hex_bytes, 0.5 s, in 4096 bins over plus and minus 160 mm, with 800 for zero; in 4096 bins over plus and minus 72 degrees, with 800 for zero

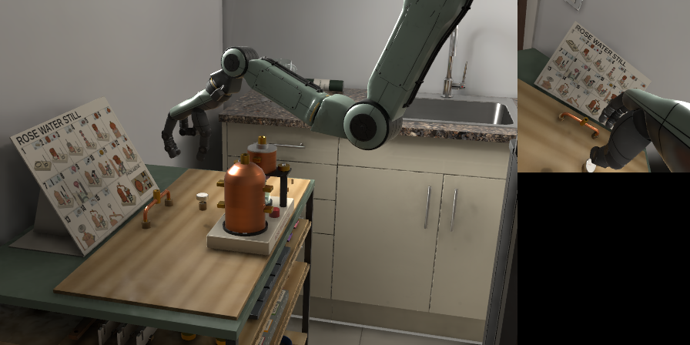R -170 466 1466, -4 100 2, -93 -4 36, 50, tips 19 23 149, 30 92 150, 8 92 150, -13 49 80. Base. Camera 1504, 0 33 94, 100 -1 0

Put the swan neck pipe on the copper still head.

92DB02AE77F780A6E0AD47FF8227FF7FF7BB7FE8007B97FE8007FE814800800800
